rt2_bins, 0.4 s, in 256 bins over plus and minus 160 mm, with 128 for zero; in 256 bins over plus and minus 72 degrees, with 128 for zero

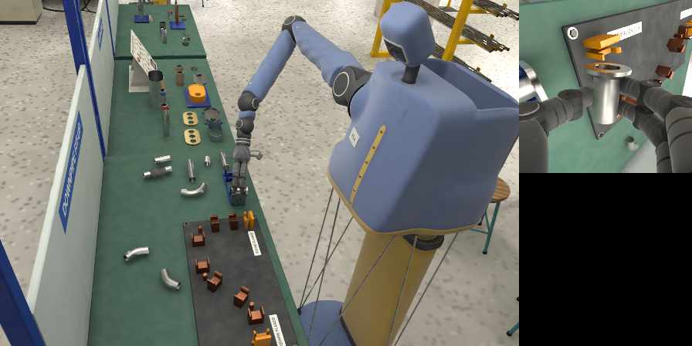R 448 -338 136, 23 63 -74, 26 69 67, 26, tips 0 -24 176, 15 24 177, -15 24 177. Base. Camera 838 942 1240, -28 -75 -60, -95 29 8

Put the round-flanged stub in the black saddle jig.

0 136 176 120 128 128 153 235 128 128 128 128 128 128 128 128 128 128 128 128
